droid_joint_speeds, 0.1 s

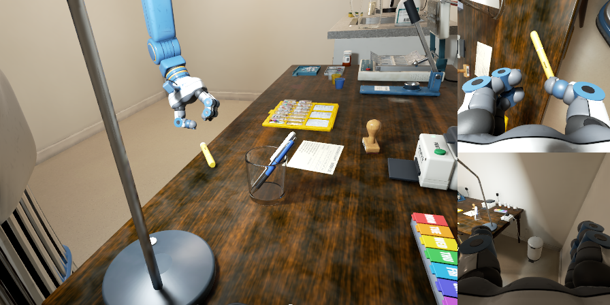R joints 48 32 4 105 62 83 -59, 439 -301 417, 45 89 -7, 89 -45 3, 115, tips 0 -72 116, 15 70 117, -15 70 117. L joints 112 54 -9 99 -102 -55 48, -64 565 85, 59 18 -78, -39 -78 -48, 28, tips 0 26 108, 15 -24 109, -15 -24 109. Torso joints 294. Camera 640 392 354, -84 29 -46, 37 93 -8

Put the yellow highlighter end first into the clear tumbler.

[0.00, 0.01, 0.00, -0.01, 0.00, 0.00, 0.00, 0.00, 0.000, 0.000, 0.000, 0.000, 0.000, 0.000, 0.000, 0.000, 0.000, -0.01, 0.17, -0.26, -0.38, -0.36, -0.24, 0.75, 0.76, 0.000, 0.000, 0.000, 0.000, 0.000, 0.000, 0.000, 0.000, 0.000, 0.000]
